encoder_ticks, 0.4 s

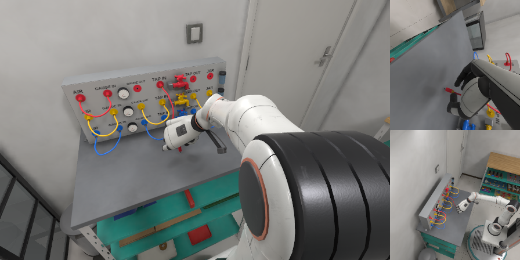R joints 19 -6 124 36 55 -161, 567 -51 50, 56 -21 -80, 16 98 -15, 11, tips 24 43 155, 25 90 156, 9 62 105, -14 57 94, -30 56 85. Torso joints 357. Base. Head -23 38. Camera 20 122 586, 72 -31 -62, -40 -92 0
2270,1979,3464,2460,2679,221,11,24,43,155,25,90,156,9,62,105,-14,57,94,-30,56,85,357,0,0,2048,1781,2486

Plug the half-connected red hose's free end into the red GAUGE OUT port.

2230,1983,3528,2631,2508,224,11,24,43,155,24,89,157,9,62,105,-14,57,93,-30,56,85,357,0,0,2048,1781,2486
